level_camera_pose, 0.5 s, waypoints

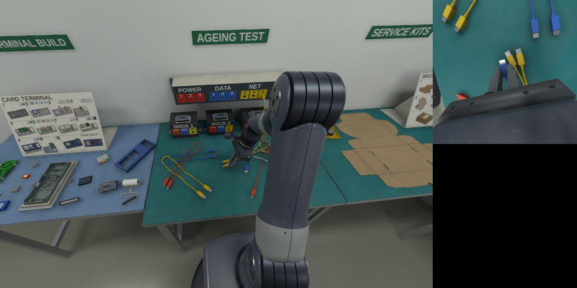R 75 610 451, -36 93 -10, -24 1 97, 13. Base. Head -6 47. Camera 654, 0 73 68, 100 0 0
R519653363464593490476501597013 B500500500 E500500

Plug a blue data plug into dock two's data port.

R514649371463592512533501594000
